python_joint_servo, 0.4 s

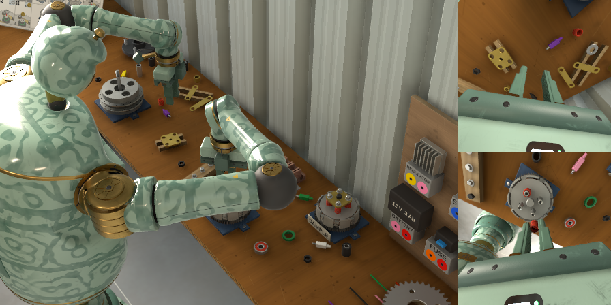R joints 106 36 -98 118 -118 102 7, 414 -124 134, -2 0 -100, 68 -73 -1, 15. L joints 104 54 -101 100 121 -98 22, 509 293 106, 1 -1 -100, 80 59 0, 29. Torso joints 287. Base. Camera -287 -1234 1363, 41 64 -65, 82 -57 -4
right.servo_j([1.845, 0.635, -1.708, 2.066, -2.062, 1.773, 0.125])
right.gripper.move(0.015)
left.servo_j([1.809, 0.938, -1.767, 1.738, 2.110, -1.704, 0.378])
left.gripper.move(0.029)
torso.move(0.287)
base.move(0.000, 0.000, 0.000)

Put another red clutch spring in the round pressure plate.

right.servo_j([1.829, 0.621, -1.715, 2.064, -2.078, 1.750, 0.114])
right.gripper.move(0.009)
left.servo_j([1.742, 1.036, -1.771, 1.562, 2.067, -1.639, 0.408])
